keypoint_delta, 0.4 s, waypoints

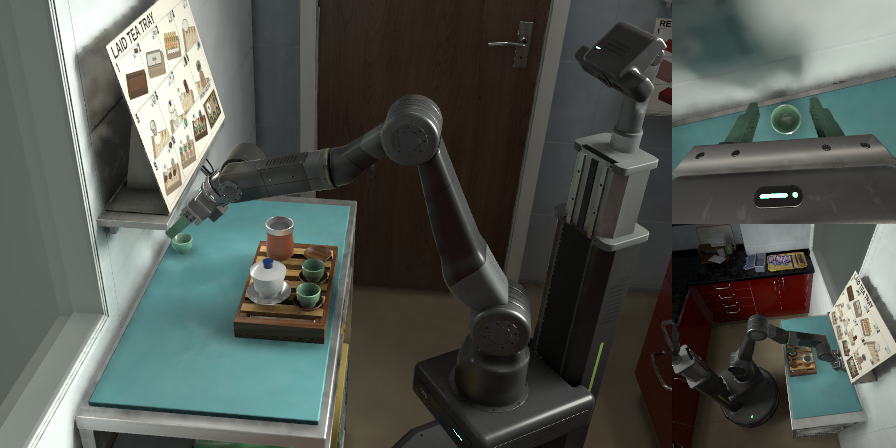R -317 844 1365, -67 72 16, 24 0 97, 64. Base. Camera 927, 1 52 85, 100 -2 0

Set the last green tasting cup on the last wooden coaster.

R502542499499499501499499501 B500500500
